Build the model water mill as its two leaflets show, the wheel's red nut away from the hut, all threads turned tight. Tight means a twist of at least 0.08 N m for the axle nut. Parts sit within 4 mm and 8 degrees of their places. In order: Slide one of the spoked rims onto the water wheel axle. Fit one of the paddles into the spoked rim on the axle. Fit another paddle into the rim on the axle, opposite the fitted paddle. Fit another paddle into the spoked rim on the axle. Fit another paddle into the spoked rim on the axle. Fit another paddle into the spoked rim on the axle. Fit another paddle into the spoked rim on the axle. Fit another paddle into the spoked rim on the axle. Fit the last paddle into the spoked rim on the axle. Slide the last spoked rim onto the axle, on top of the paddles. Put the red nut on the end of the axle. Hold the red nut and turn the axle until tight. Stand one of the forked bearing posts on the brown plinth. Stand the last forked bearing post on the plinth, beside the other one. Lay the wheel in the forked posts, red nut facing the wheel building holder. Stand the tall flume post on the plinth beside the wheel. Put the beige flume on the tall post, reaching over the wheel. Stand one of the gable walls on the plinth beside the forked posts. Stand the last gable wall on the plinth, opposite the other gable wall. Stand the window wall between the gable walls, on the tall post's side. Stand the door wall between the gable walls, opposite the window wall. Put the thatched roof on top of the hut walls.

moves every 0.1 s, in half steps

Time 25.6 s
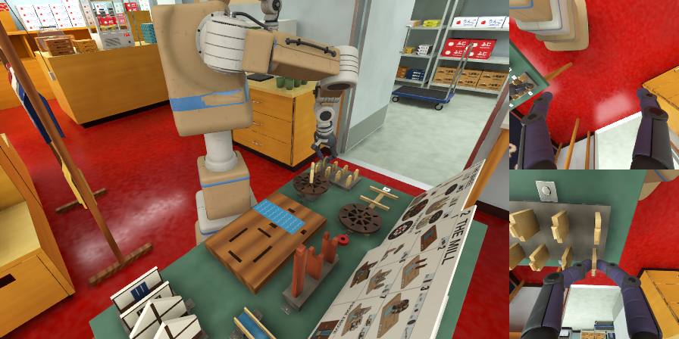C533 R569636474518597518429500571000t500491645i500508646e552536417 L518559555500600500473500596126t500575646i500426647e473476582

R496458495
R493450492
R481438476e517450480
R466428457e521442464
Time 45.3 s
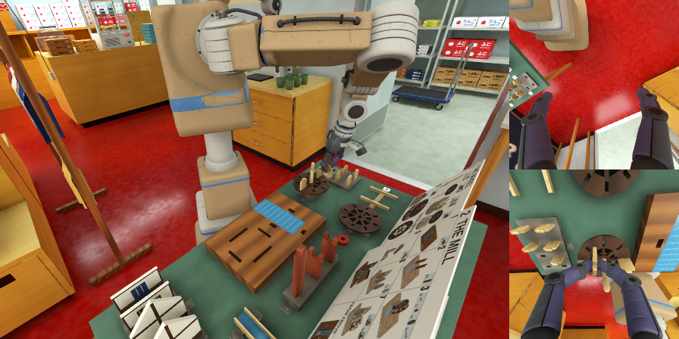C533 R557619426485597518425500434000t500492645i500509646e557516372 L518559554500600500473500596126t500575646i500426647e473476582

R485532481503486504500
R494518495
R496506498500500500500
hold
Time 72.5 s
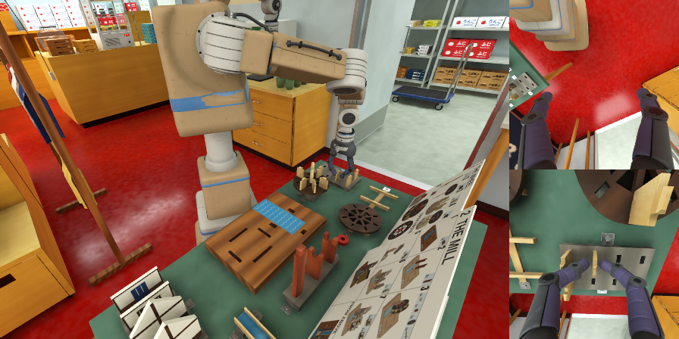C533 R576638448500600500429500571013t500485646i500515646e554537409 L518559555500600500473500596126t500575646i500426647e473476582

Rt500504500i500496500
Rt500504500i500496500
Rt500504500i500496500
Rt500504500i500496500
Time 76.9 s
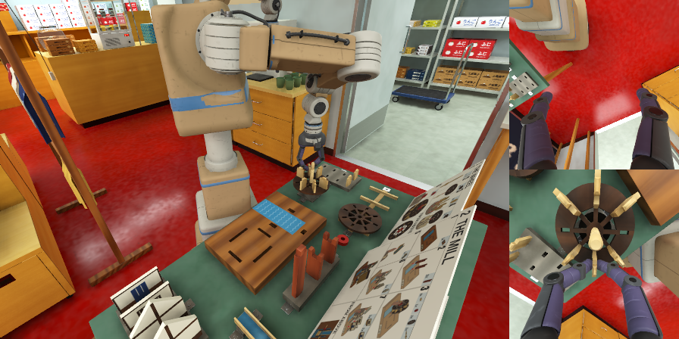C533 R546627445500600499400500501000t500492645i500509646e558527402 L518559555500600500473500596126t500575646i500426647e473476582

hold
hold
hold
Rt500506498i500490496
R499498497t500501500i500499500
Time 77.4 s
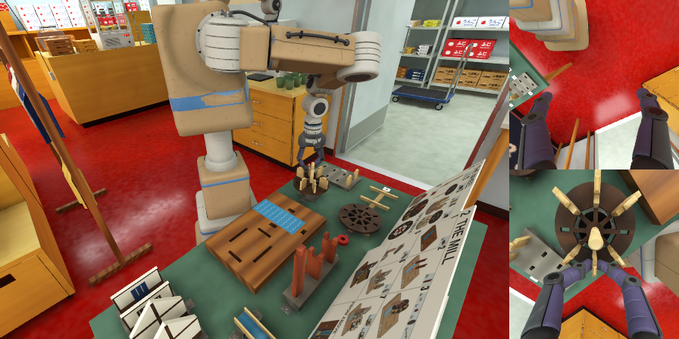C533 R546628445500600499400500501001t500491645i500509646e558528403 L518559555500600500473500596126t500575646i500426647e473476582

Rt500498500i500502500
Rt500496500i500504500
Rt500492500i500508500
Rt500492500
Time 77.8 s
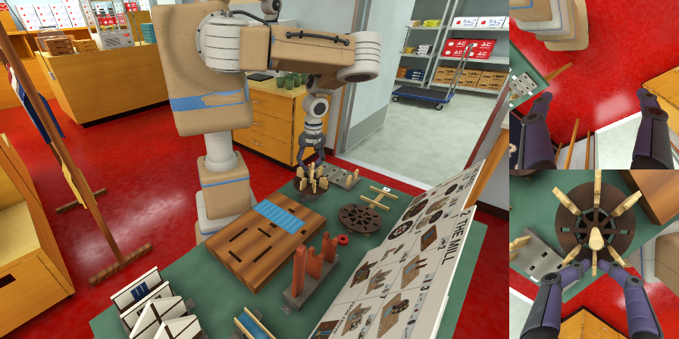C533 R546628445500600499400500501010t500486646i500513646e558528402 L518559555500600500473500596126t500575646i500426647e473476582

hold
hold
R497486496
R497464496
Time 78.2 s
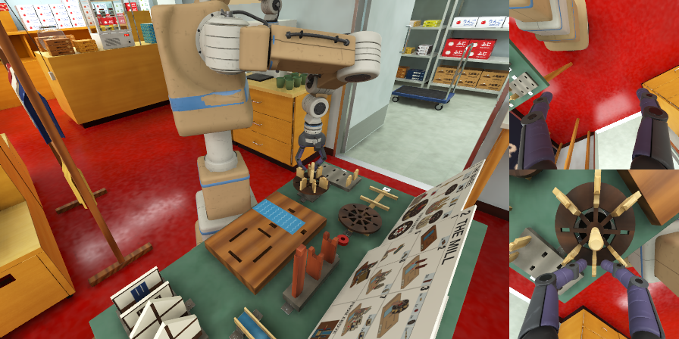C533 R546627445500600499400500501021t500481645i500518647e558527402 L518559555500600500473500596126t500575646i500426647e473476582

R504452497e505460494
R512450499501502498500
R535458503504512497500
R567464506509524496500t500500501
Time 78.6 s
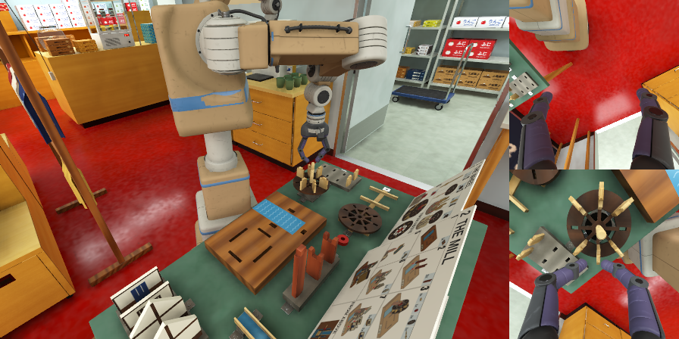C533 R550618445502600501400502505021t500481645i500518647e559520400 L518559555500600500473500596126t500575646i500426647e473476582

R594478506514538494500
R611490509519552490500
R620506509523562490500
R617520510525566491500
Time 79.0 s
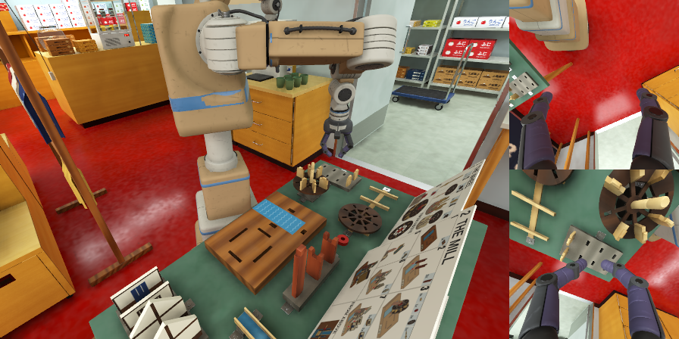C533 R572616448509599511408504539021t500481646i500518647e559520393 L519559555500600500473500596126t500575646i500426647e473476582

R608530509523562492500
R588536508516550495500
R560536507511534497500
R530534502
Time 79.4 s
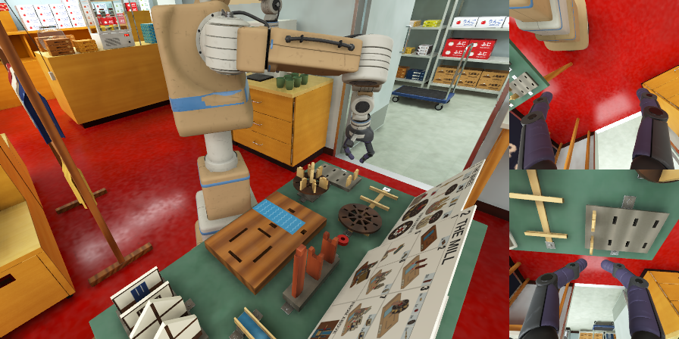C533 R592623449517597518428500569021t500481646i500518647e558528394 L519559555500600500473500596126t500575646i500426647e473476582

R509526500502506496500
R498512499e499506511
hold
R496498498
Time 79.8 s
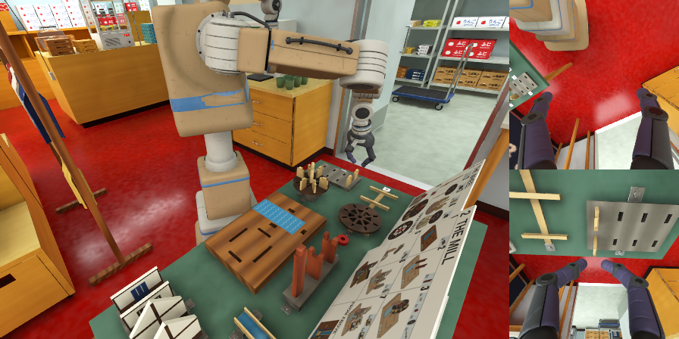C533 R593627450519597518430500571021t500481646i500518647e558530395 L518559555500600500473500596126t500575646i500426647e473476582

hold
hold
hold
R498498499
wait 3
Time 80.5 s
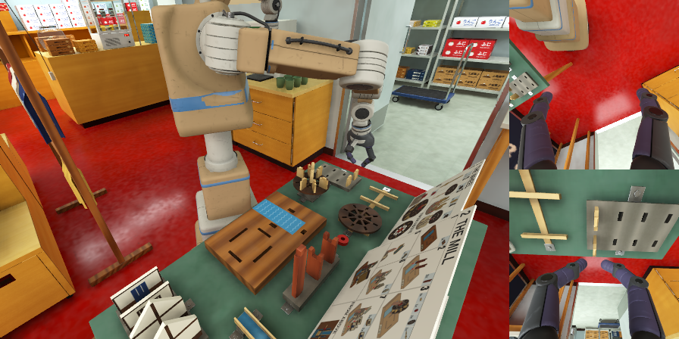C533 R593627450519596518430500571021t500481646i500518647e558531395 L518559555500600500473500596126t500575646i500426647e473476582

R497512496
R498528499500498500500
R498536499
R498536499
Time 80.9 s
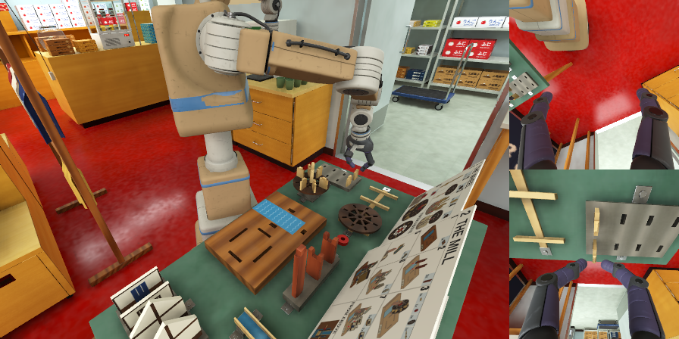C533 R593633450518597518429500571021t500481646i500518647e557534397 L518559555500600500473500596126t500575646i500426647e473476582

R497536496
R496530498t500506500i500495500
R496518498
Rt500506500i500495500
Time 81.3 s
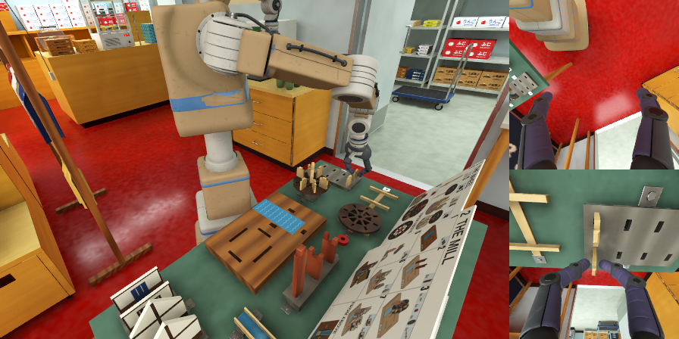C533 R593639450518597518429500571012t500486646i500514647e556538399 L518559555500600500473500596126t500575646i500426647e473476582

Rt500506500i500495500
Rt500506500i500495500
Rt500506500i500495500
Rt500502499i500498499
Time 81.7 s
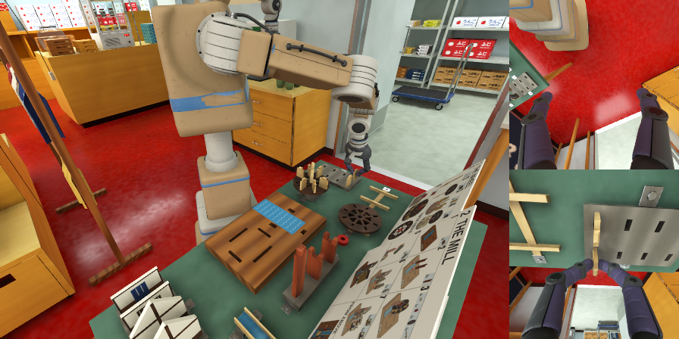C533 R593639450519597518429500571003t500492647i500511647e556539399 L518559555500600500473500596126t500575646i500426647e473476582

Rt500506497i500491496
R498494499t500511494i500483491
R498484499t500514492i500479489
R498468499
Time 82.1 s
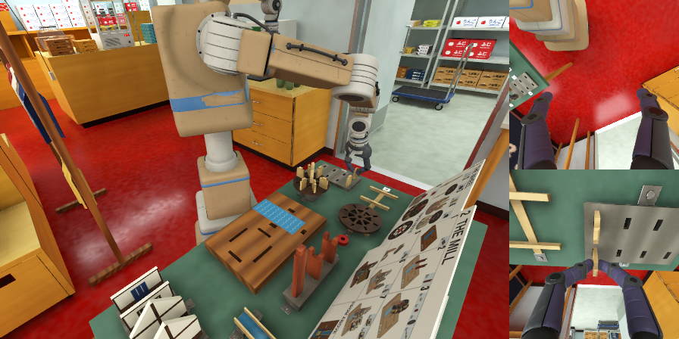C533 R593637450519596518429500571000t500493645i500510646e556538399 L518559555500600500473500596126t500575646i500426647e473476582

R497456496
R498448495499498502500t500513494
R496436491496488503500
R490428488493474501500
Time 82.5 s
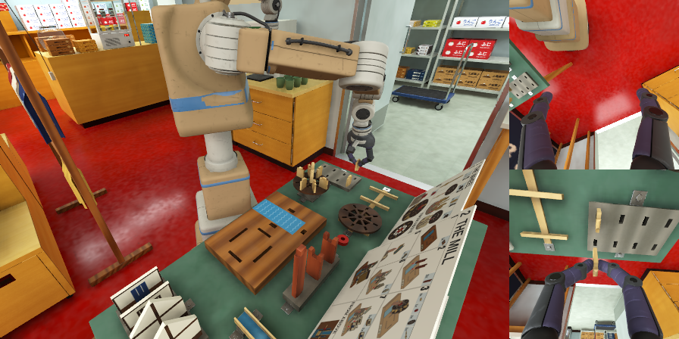C533 R593625449517597518425501567000t500493645i500510646e558531395 L518559555500600500473500596126t500575646i500426647e473476582

R482436484488450501500
R473452479485430503500e505448503
R463466476482416504500e503450511
R458472476485408503500e503454508
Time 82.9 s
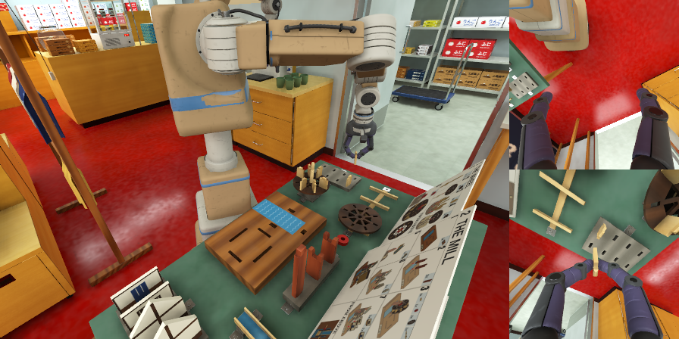C533 R587616445508599514402505520000t500493646i500510646e559520394 L518559555500600500473500596126t500575646i500426647e473476582

R455480474488406505500
R453484473490406506500
R450490474494406508500
R450492476495404509500
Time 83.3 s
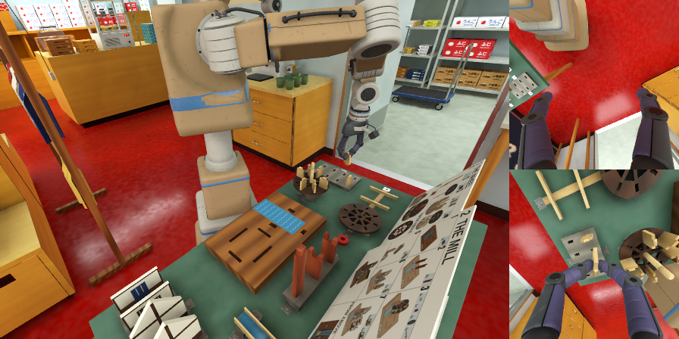C533 R577614440495599509411500454000t500493646i500510646e559513393 L518559555500600500473500596126t500575646i500426647e473476582

R450496476499404511500e498490508
R450500476502406513500e500504500
R447506476506406514500e502514496
R447514476509408514500e502522496
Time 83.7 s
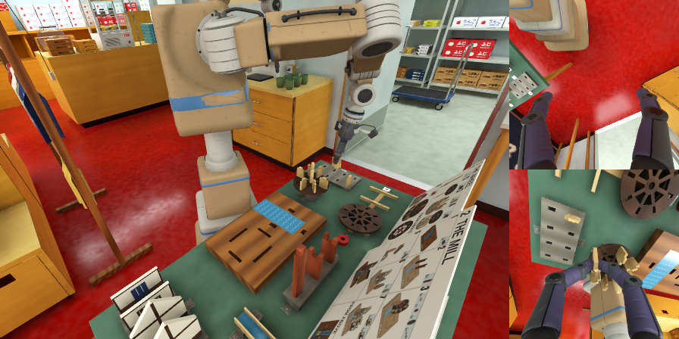C533 R566615436483598504460497408000t500493646i500510646e559512392 L518559555500600500473500596126t500575646i500426647e473476582

R451528477509420514500e502526505
R458536480509436514500e503536508
R474536489506462510500e498538508
R488530493e499532506
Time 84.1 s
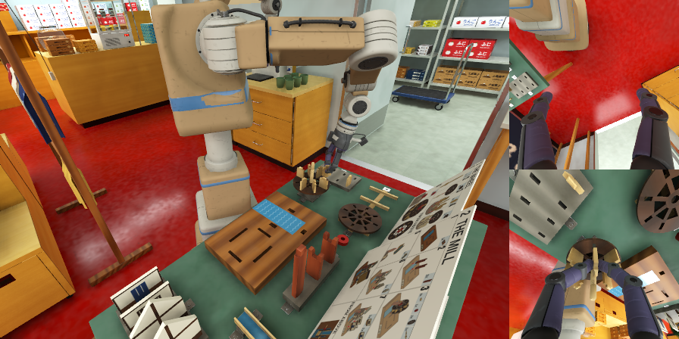C533 R559622433474596501498500400000t500493646i500510646e559518393 L518559555500600500473500596126t500575646i500426647e473476582

R497518496502496501500
R499506497
R498498499501500498500
R496498498
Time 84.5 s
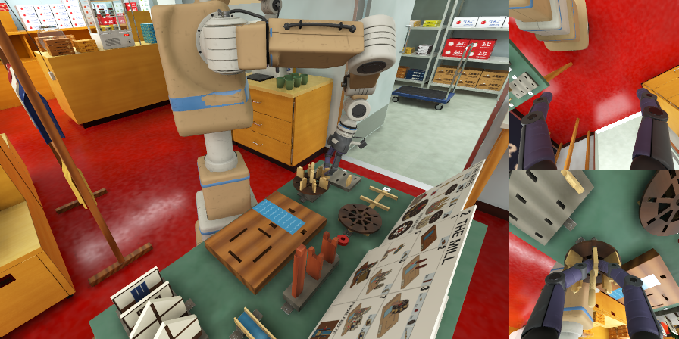C533 R559624432474597501499501400000t500493646i500510646e559521393 L518559555500600500473500596126t500575646i500426647e473476582

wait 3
R498498499
hold
hold
R498502499500498500500
R497506501
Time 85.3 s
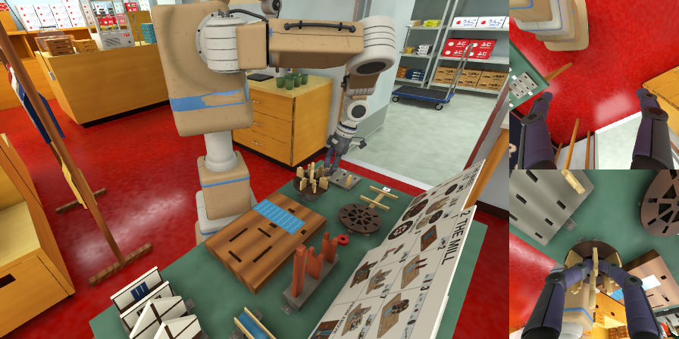C533 R559625433474597501499501400000t500493646i500510646e559521393 L518559555500600500473500596126t500575646i500426647e473476582

R497508501500498500500
R498506499
R499506497
R497506496
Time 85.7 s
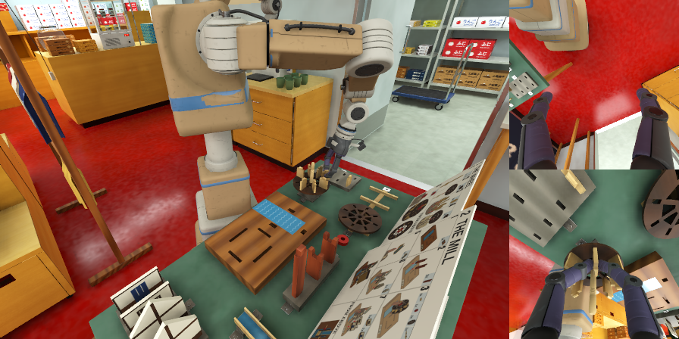C533 R559627433474597500500500400000t500493646i500510646e559522394 L518559555500600500473500596126t500575646i500426647e473476582

R497506496
R499504497
R498504499
R496502498
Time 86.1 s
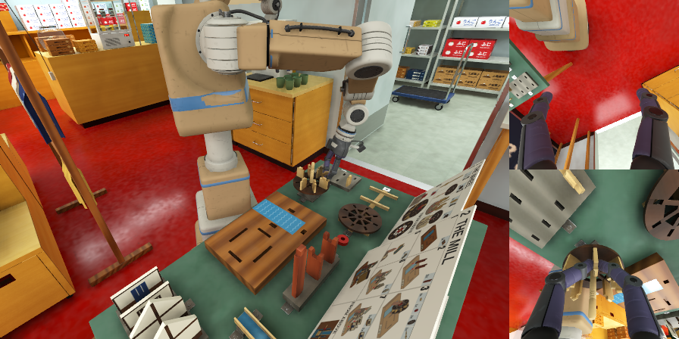C533 R559628433474597500500500400000t500493646i500510646e559523395 L518559555500600500473500596126t500575646i500426647e473476582

hold
hold
R498498499
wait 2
Rt500510496i500484493
Rt500503499i500494498
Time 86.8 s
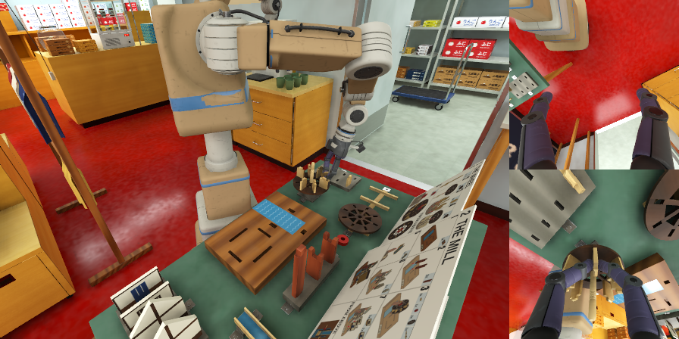C533 R559628433474597500500500400001t500492646i500510646e559524395 L518559555500600500473500596126t500575646i500426647e473476582

Rt500499500i500501500
Rt500497500i500503500
Rt500496499i500505499
Rt500490500i500509500
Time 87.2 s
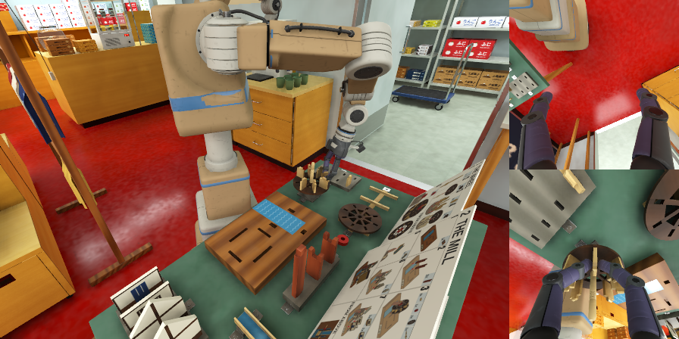C533 R559628433474597500500500400009t500488646i500514646e559524395 L518559555500600500473500596126t500575646i500426647e473476582

Ri500506500
Rt500495500
R499494497
R499476497
